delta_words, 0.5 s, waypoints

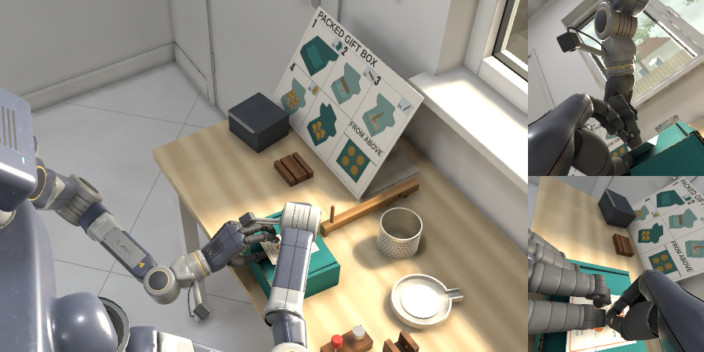R 46 1225 938, -1 100 1, 9 -1 100, 0, tips 13 42 124, 17 51 125, 6 45 63, -10 43 56, -22 42 51. L -7 1205 912, 82 42 40, -37 91 -18, 36, tips 16 -18 124, 24 -69 125, 6 -70 126, -10 -41 64, -22 -39 57. Base. Camera 2104, -1 74 68, 100 1 0

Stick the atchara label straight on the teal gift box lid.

R right 2 down 7 near 1 tipaway 0 open 1t503512496i501489496m500501500r500500501l501500500 L left 38 up 9 near 19 tipnear 2 cw 1 tipleft 5 close 6t499493499i500500500m500500500r500500502l501500502 B500500500
